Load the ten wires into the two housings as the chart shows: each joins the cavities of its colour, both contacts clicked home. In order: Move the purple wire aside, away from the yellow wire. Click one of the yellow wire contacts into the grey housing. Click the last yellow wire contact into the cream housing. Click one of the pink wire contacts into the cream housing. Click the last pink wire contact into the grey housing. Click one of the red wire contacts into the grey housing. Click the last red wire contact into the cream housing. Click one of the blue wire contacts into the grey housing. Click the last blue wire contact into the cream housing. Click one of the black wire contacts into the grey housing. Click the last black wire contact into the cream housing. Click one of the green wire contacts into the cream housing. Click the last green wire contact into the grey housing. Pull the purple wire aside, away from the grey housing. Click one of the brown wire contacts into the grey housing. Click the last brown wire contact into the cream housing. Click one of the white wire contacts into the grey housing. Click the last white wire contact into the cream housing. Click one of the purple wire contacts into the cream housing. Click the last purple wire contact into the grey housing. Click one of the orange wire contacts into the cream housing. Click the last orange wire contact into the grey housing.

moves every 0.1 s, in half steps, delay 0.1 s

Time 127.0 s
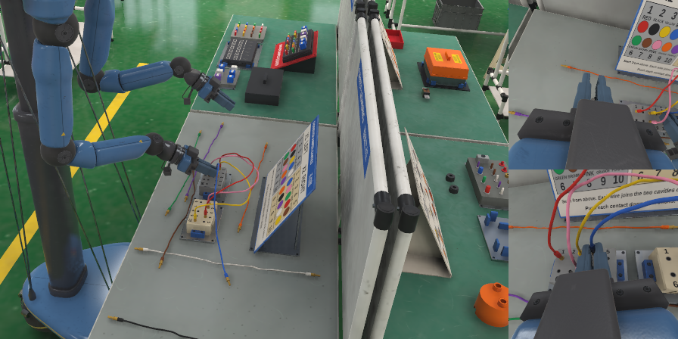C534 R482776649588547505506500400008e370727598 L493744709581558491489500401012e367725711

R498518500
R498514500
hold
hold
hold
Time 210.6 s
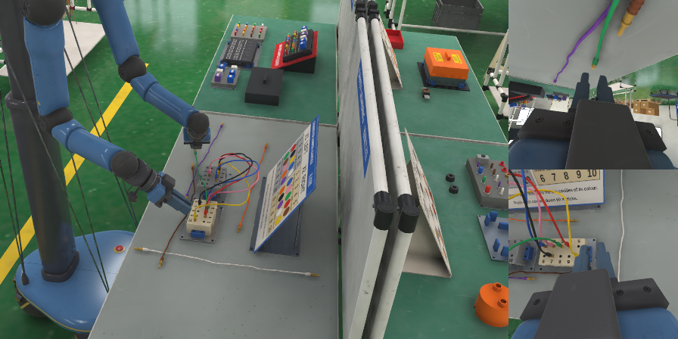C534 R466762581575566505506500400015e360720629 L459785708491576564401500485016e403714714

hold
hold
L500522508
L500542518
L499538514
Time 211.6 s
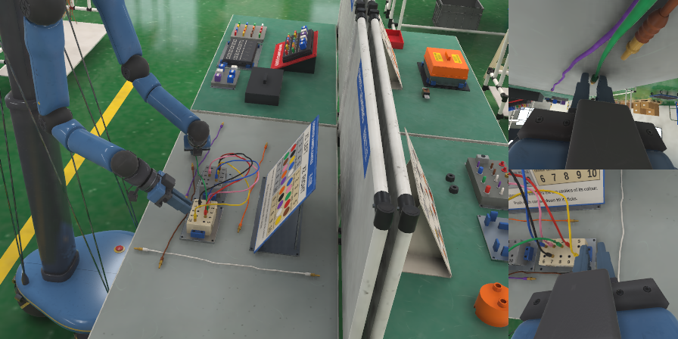C534 R466762581575566505506500400015e360720629 L459794710491576564401500485016e406713712

hold
hold
hold
hold
hold
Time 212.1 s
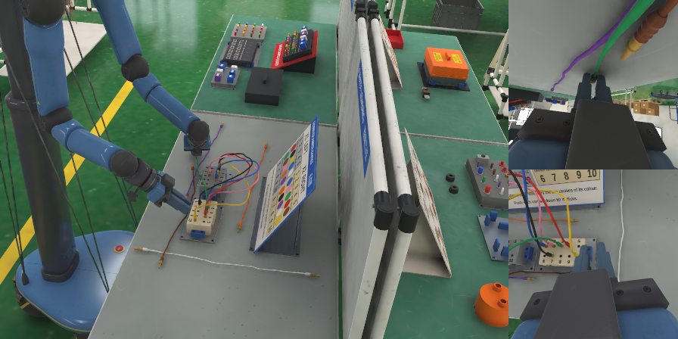C534 R465762581575566505506500400015e360720629 L459794710491576564401500485009e406713712

hold
hold
hold
L500478500496500491500
L502450498494500480500
L510426494492498472500
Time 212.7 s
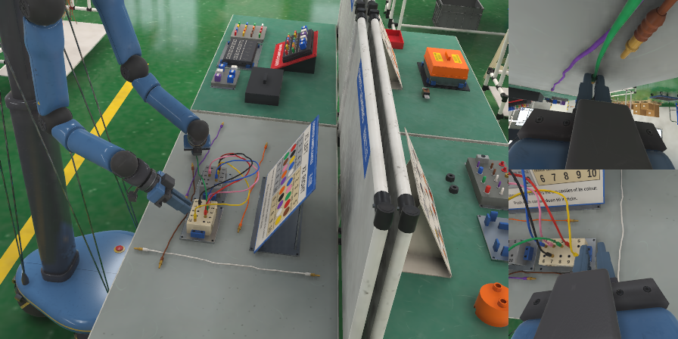C534 R466762581575566505506500400015e360720629 L460791710494578562401505485008e400716716

L518412485491498465500
L528408476492496463500
L540408470494496464500
L549406466491496465500
L553406465491496467500
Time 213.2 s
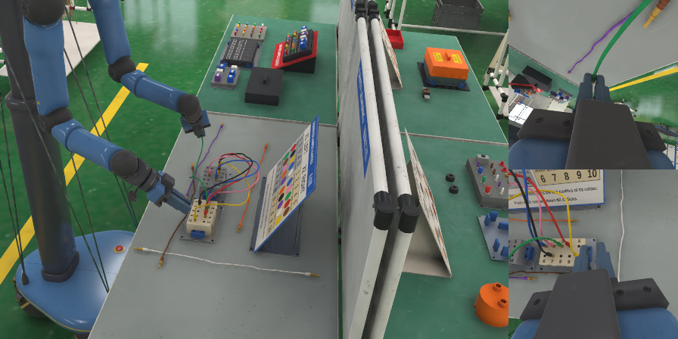C534 R465762581575566505506500400015e360720629 L467767704519581556408535481008e393718720

L554404467491494467500
L552402469491494467500
L549402472489492467500
L545404473489492467500
L538412476489492465500
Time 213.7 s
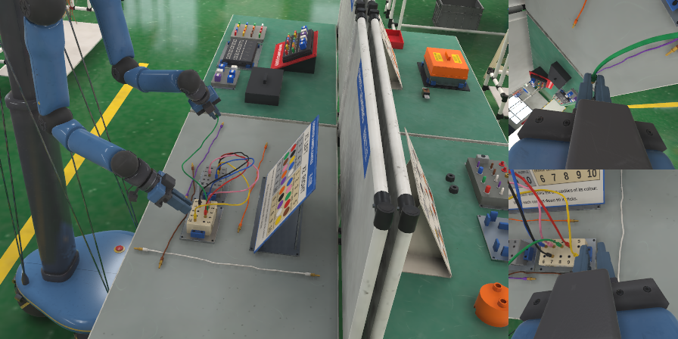C534 R466762581575566505506500400015e360720629 L481741696540577550424558471008e399716714

L532422476489490465500
L520442476485488468500
L506460475479486473500
L493484476475484482500
L483504476470482489500
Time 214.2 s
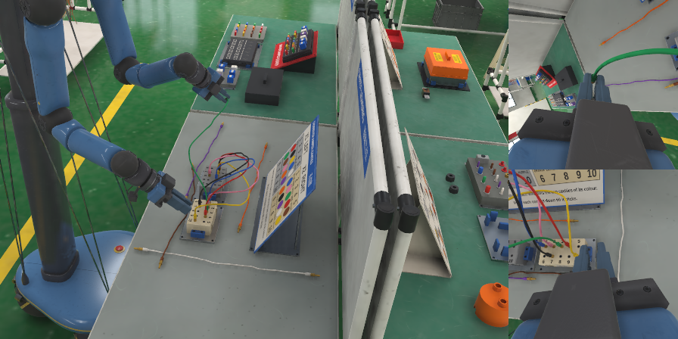C534 R466762581575566505506500400015e360720629 L487724689556570545448571453008e399715712

L473522475469482493500
L466536476469484493500
L462548477466484495500
L462554477466484495500
L462562475466484495500
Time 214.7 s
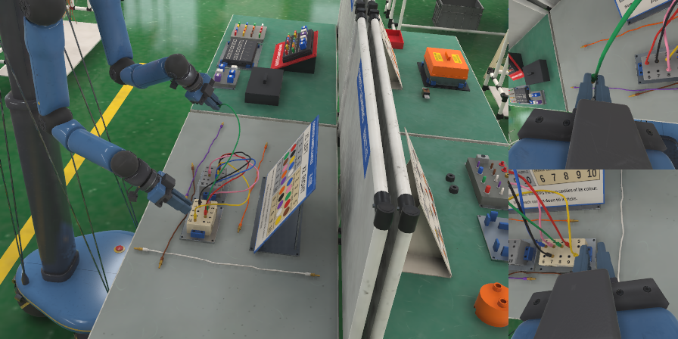C534 R466762581575566505506500400015e360720629 L479733682555578531463556426008e393717716

L465566474466484496500
L469570473466484496500
L476572472465486492500
L482574469466490488500
L491572467467492484500
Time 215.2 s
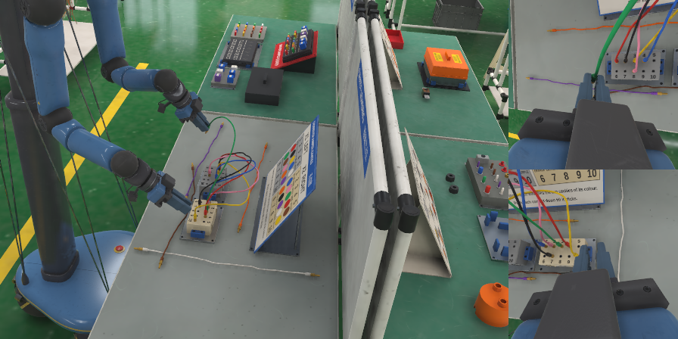C534 R466762581575566505506500400015e360720629 L471752674556581514478531407008e383720725

L501568469467492480500
L510564474470494479500
L518558482472496477500
L527550490474496478500
L526538495482498482500
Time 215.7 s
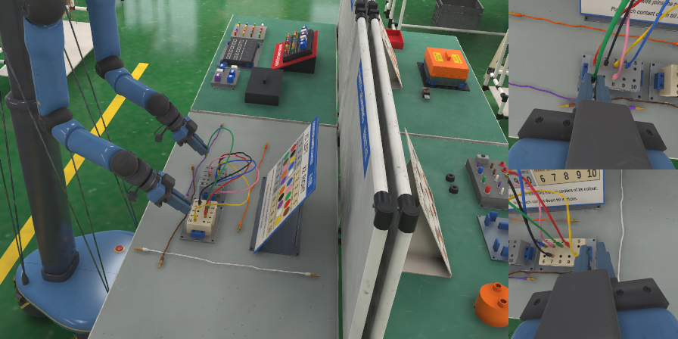C534 R466762581575566505506500400015e360720629 L473770667570571496488507401008e379720730

L520524500489500485500
L512510503
L504502501498500498500
hold
hold
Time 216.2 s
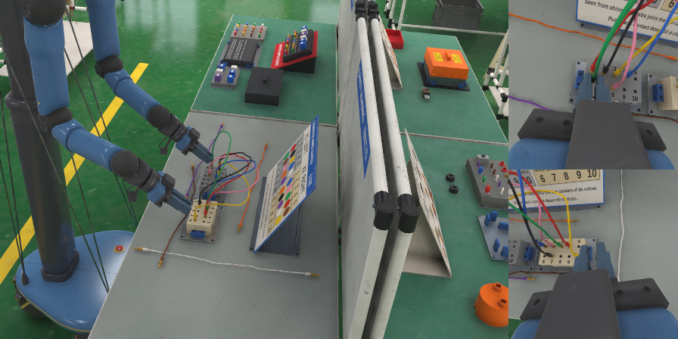C534 R466762581575566505506500400015e360720629 L476775667576564492489500401008e379720730

hold
L500502502
L500506502
L500516502
L500522500
L500516500
hold
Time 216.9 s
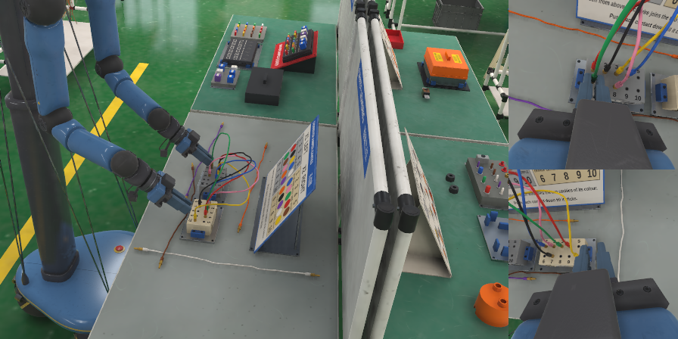C534 R466762581575566505506500400015e360720629 L477778668577564492489500401008e379720729

hold
L498514502
L498524502499500504500
L498526500501500506500
L498530502
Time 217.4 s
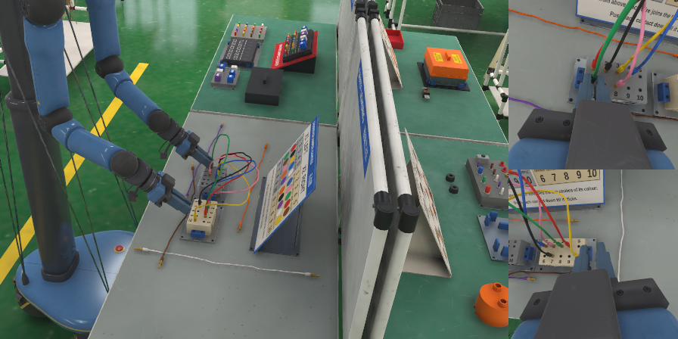C534 R466762581575566505506500400015e360720629 L477780668577564492489500401009e380720729

hold
L500518502
hold
hold
L500510502500502502500
L500504500500502500510
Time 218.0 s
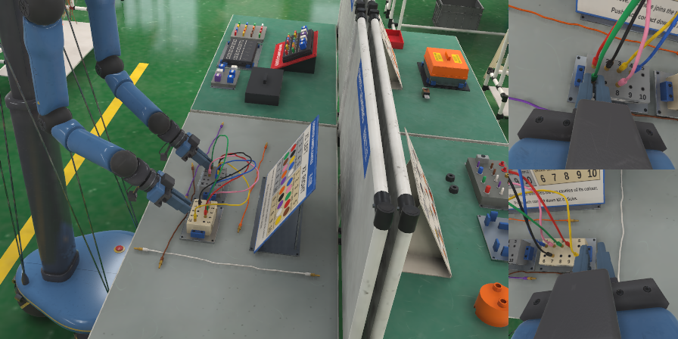C534 R465762581575566505506500400015e360720629 L476781668576564492489500401009e380720729

L500502500500500500504
hold
hold
L498500500
L481486502502502502500
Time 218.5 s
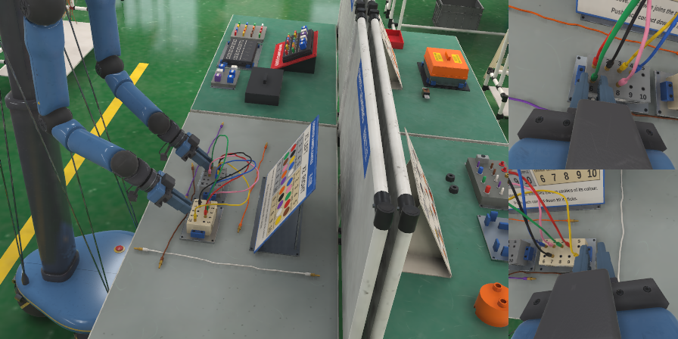C534 R466762581575566505506500400015e360720629 L476781668576564492489500401012e380720729

L460468505503504503500
L451458509511510507500
L453456510518518512500
L465466511521522515500
L479478512523524515503
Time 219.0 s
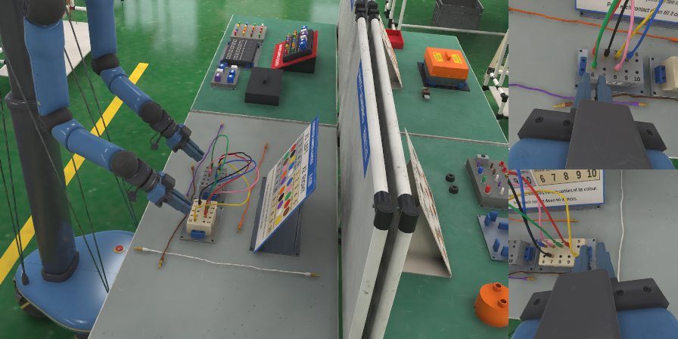C534 R466762581575566505506500400015e360720629 L466772669571570491479508403012e373720736

L489486512525524516500
L495490513525522516500
L501494515523522515500
L503496515523524515500
L504498517523524515500
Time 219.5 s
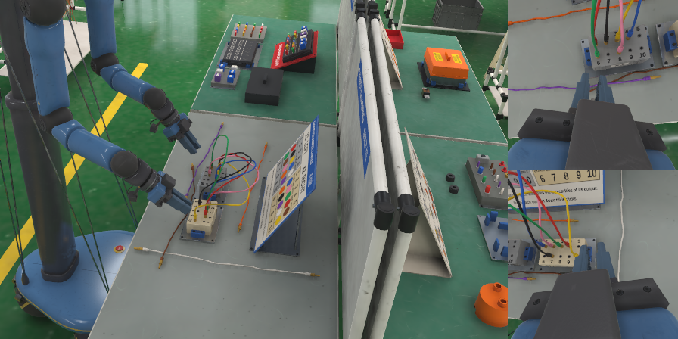C534 R466762581575566505506500400015e360720629 L463769673557582493455524414015e375720734

L508498518524522513500
L510500519524522513500
L510502519525524516500
L512502519525522516500
L512500519523522515500
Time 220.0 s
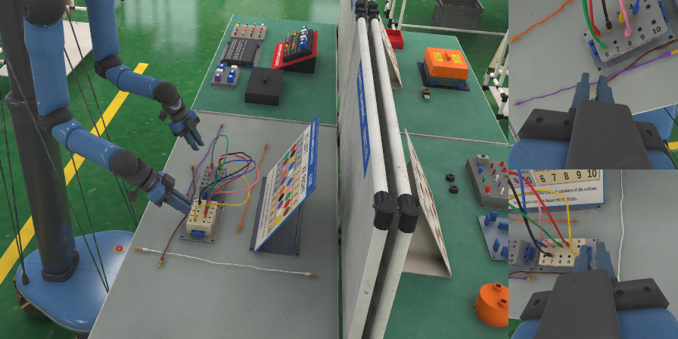C534 R466762581575566505506500400015e360720629 L466769678544590501434534433015e380720729

L510498521523522515500
L507498522523524515500
L505498522525524516500
L503498521525522516500
L503496521523522515500
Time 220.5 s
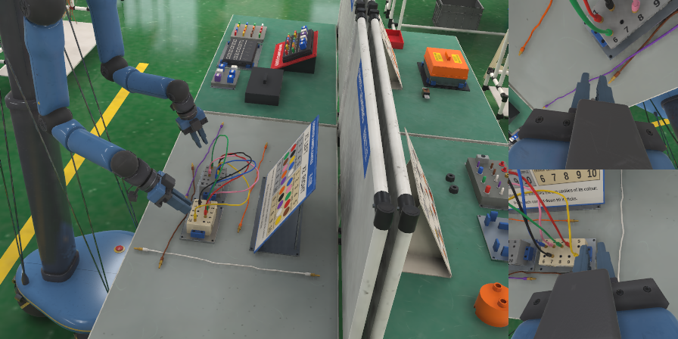C534 R466762581575566505506500400015e360720629 L468769684532594514416535458015e387719724

L501496521523522515500
L500498520524522513500
L498500520524522513500
L498502520525524516500
L498502518525524516500
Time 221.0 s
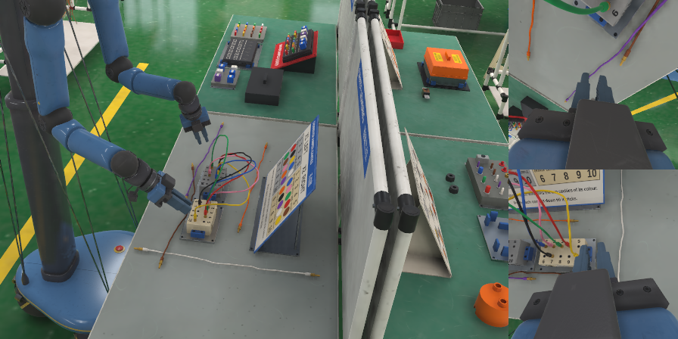C534 R466762581575566505506500400015e360720629 L468769690523593529405529485015e391718721

L496508518523522515500
L495514515523522515500
L495518513523524515500
L495524511523524515500
L496536509523522515500
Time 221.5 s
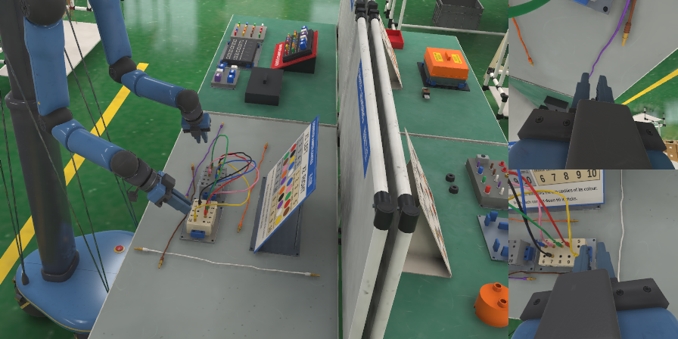C534 R466762581575566505506500400015e360720629 L467772694518588545402514512015e395717718

L497546505522520513500
L500554502516518510500
L500552500510512508500
L500532500505506503500
L500510500
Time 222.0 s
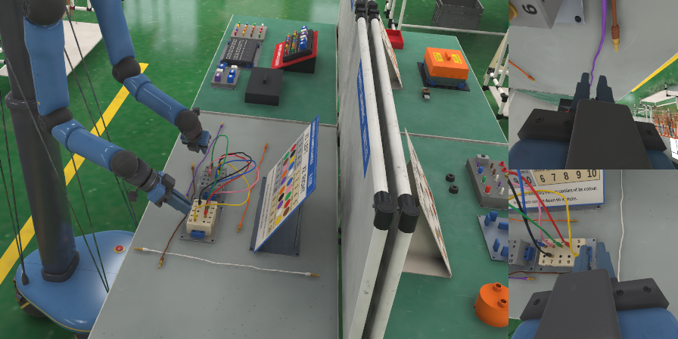C534 R466762581575566505506500400015e360720629 L467785695516581556404500528015e399715713

L498500502500500500500
hold
L500500502
L505508513500502500500
L511516525
